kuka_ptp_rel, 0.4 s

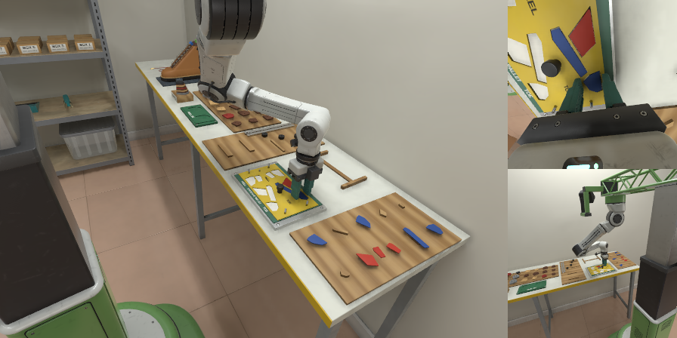R joints -73 54 123 120 -42 -85 35, 570 -38 882, 1 0 -100, 99 -11 1, 37. Torso joints 597. Base. Camera 20 -512 1450, 50 66 -57, 82 -57 5

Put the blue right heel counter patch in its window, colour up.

PTP_REL {A1 -0.75, A2 0.47, A3 -0.12, A4 2.34, A5 -0.29, A6 -1.42, A7 -1.75}
GRIP(0.0)
